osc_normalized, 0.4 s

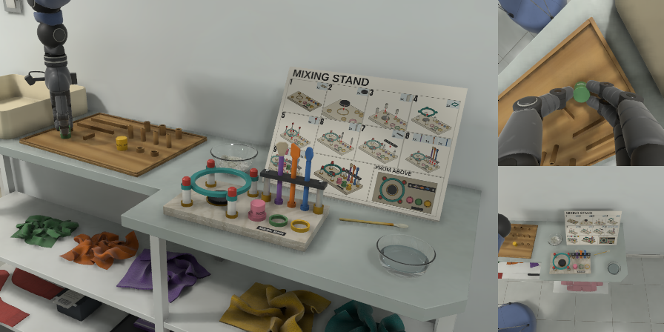R 633 227 46, 0 1 -100, 34 94 1, 21, tips 0 -24 176, 15 18 178, -15 21 178. Base. Camera 133 -1138 518, 62 68 -40, 75 -66 3

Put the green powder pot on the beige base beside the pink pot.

[0.010, -0.214, 0.117, 0.000, 0.002, -0.060, 0.92, 0.000, 0.000, 0.000, 0.000, -0.008, 0.000, 0.000, -0.010, -0.003, 0.000, 0.000, 0.000]
